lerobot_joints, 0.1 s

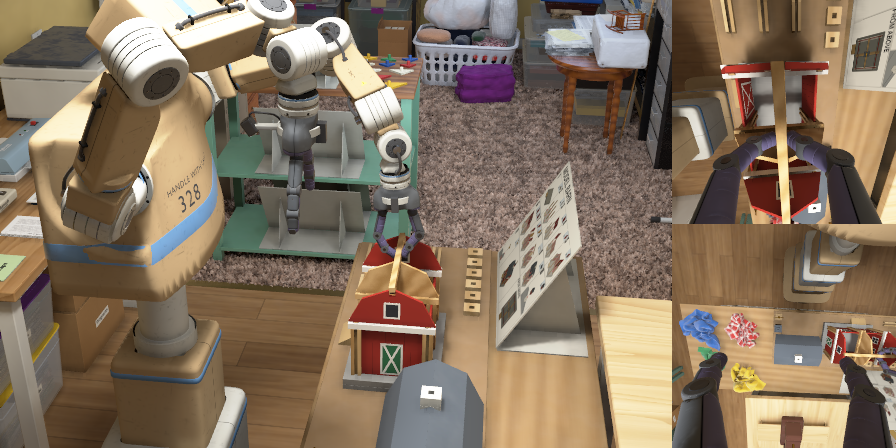R joints 158 18 -126 93 -84 61 57, 336 -235 535, 0 0 -100, 0 100 0, 126, tips 0 -74 146, 0 74 147. L joints 110 11 -124 84 -59 18 -17, 460 158 239, 8 -3 -100, 100 -1 8, 5, tips 0 9 145, 0 -13 145. Torso joints 619. Base. Camera 583 -1530 1181, -13 88 -46, 99 14 -1
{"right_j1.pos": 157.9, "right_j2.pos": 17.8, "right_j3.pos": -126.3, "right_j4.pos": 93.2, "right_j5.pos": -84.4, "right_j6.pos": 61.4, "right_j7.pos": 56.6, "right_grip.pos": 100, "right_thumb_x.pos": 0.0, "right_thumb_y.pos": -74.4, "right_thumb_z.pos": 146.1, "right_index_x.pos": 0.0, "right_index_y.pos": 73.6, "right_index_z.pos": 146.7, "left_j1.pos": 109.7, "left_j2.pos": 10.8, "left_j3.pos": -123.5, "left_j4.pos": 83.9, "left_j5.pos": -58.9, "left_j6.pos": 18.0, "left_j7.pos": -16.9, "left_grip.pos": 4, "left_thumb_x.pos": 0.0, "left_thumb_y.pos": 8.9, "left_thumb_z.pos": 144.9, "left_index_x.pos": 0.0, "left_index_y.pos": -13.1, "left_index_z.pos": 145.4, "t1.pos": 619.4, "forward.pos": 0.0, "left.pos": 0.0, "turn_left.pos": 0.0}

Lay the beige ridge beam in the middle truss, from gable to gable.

{"right_j1.pos": 158.0, "right_j2.pos": 17.9, "right_j3.pos": -126.2, "right_j4.pos": 93.2, "right_j5.pos": -84.4, "right_j6.pos": 61.5, "right_j7.pos": 56.7, "right_grip.pos": 100, "right_thumb_x.pos": 0.0, "right_thumb_y.pos": -74.4, "right_thumb_z.pos": 146.1, "right_index_x.pos": 0.0, "right_index_y.pos": 73.6, "right_index_z.pos": 146.8, "left_j1.pos": 108.0, "left_j2.pos": 6.4, "left_j3.pos": -126.1, "left_j4.pos": 72.3, "left_j5.pos": -60.9, "left_j6.pos": 29.2, "left_j7.pos": -23.3, "left_grip.pos": 0, "left_thumb_x.pos": 0.0, "left_thumb_y.pos": -12.0, "left_thumb_z.pos": 133.5, "left_index_x.pos": 0.0, "left_index_y.pos": 18.0, "left_index_z.pos": 128.0, "t1.pos": 619.4, "forward.pos": 0.0, "left.pos": 0.0, "turn_left.pos": 0.0}
